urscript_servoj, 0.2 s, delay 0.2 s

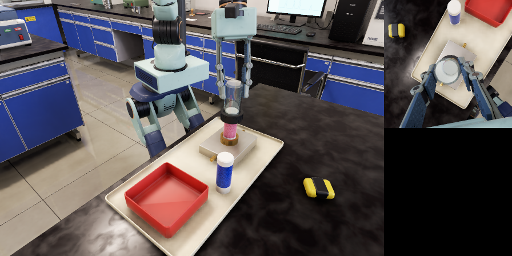R joints 48 13 42 108 -22 46 -143, 525 -128 191, 29 -17 -94, -53 -84 -1, 43. Torso joints 310. Camera 905 -546 445, -67 50 -55, 61 79 -1
servoj([0.8358, 0.2183, 0.7320, 1.8773, -0.3818, 0.8099, -2.4895])
rq_move(176)
set_torso([0.310])

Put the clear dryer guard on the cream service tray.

servoj([0.8740, 0.1721, 0.7364, 1.7290, -0.2930, 0.9894, -2.5875])
rq_move(193)
